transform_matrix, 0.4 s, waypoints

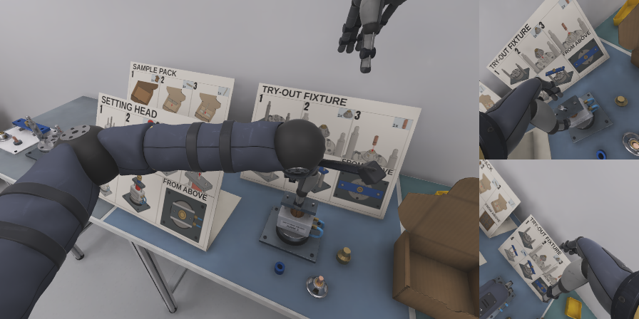R 586 -172 411, 0 0 -100, 100 0 0, 96, tips 15 -12 123, 21 106 124, 4 106 125, -13 107 122, -28 104 102. L 486 -109 150, 0 0 -100, -93 36 0, 49, tips 15 -14 124, 24 -78 126, 6 -79 125, -10 -40 66, -21 -39 60. Base. Camera 135 5 533, 77 5 -64, 6 -100 0
right matrix: 0.000 1.000 0.000 0.586 1.000 0.000 0.000 -0.172 0.000 0.000 -1.000 0.411; gripper: 0.096; thumb: 0.015 -0.012 0.123; index: 0.021 0.106 0.124; middle: 0.004 0.106 0.125; ring: -0.013 0.107 0.122; little: -0.028 0.104 0.102
left matrix: -0.364 -0.931 0.001 0.486 -0.931 0.364 -0.003 -0.109 0.002 -0.001 -1.000 0.150; gripper: 0.049; thumb: 0.015 -0.014 0.124; index: 0.024 -0.078 0.126; middle: 0.006 -0.079 0.125; ring: -0.010 -0.040 0.066; little: -0.021 -0.039 0.060
base: 0.000 0.000 0.000

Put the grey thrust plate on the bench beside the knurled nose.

left matrix: -0.364 -0.931 0.002 0.486 -0.931 0.364 -0.002 -0.109 0.001 -0.003 -1.000 0.129; gripper: 0.040; thumb: 0.015 -0.019 0.124; index: 0.024 -0.076 0.126; middle: 0.006 -0.077 0.125
